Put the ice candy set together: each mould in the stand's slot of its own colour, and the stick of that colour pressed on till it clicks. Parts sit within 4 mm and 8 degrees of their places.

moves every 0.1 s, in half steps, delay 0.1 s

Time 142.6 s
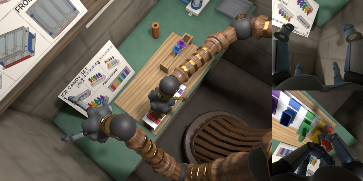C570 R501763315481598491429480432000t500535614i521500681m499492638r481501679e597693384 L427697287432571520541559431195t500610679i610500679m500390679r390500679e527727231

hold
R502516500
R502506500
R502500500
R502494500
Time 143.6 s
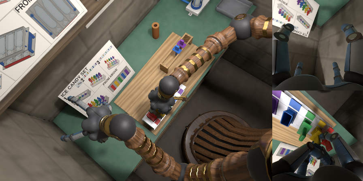C570 R501763315481598491429480432000t500535614i522500681m499492639r481501679e597693384 L427697288432571520541559431195t500610679i610500679m500390679r390500679e527727231

Ri485501492
Ri489501494r504500498
Rt500499506i501500498r493500500
Ri507500500r493500500
Ri507500500r493500500
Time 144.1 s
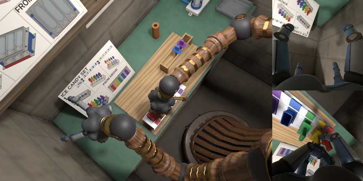C570 R501763315481598491429480432000t500535614i521500679m499493639r477501679e597693384 L427698288432571520541559431195t500610679i610500679m500390679r390500679e527727231

Ri508500501r493500500
Rt500499507i503500500r497500500
Rt500499508
hold
Ri501500500r500499500
hold
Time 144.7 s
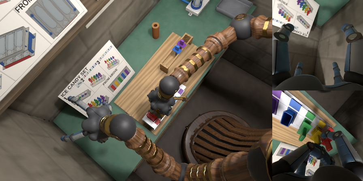C570 R501763315481598491429480432000t500535614i529500679m499493639r471501679e597693384 L427698288432571520541559431195t500610679i610500679m500390679r390500679e527727231

Rt500499506
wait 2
R504476501i500500499
R507452504t500499507e495480515
R513438517498498502500e504476528
R519434535495496503500e520480539
